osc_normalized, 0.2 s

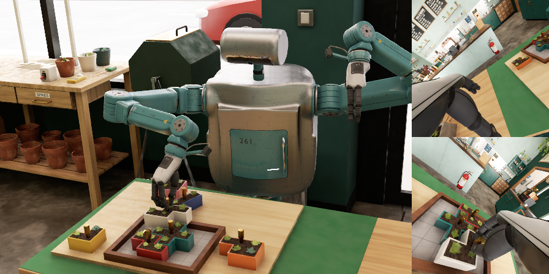R 561 -218 114, 4 -1 -100, 87 -49 4, 7, tips 15 35 124, 24 58 125, 7 57 126. L 383 300 344, 1 0 -100, -100 -1 -1, 96, tips 15 12 123, 21 -106 124, 4 -106 125. Base. Camera 1916 227 861, -91 -21 -36, -21 98 -6

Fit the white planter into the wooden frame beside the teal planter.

[0.001, -0.001, -0.013, 0.000, 0.000, 0.000, 1.00, 0.000, 0.000, 0.000, 0.000, 0.000, 0.000, 0.000, 0.000, 0.000, 0.000, 0.000, 0.000, 0.000, 0.000, 0.000, -1.00, 0.000, 0.000, 0.000, 0.000, 0.000, 0.000, 0.000, 0.000, 0.000, 0.000, 0.000, 0.000]
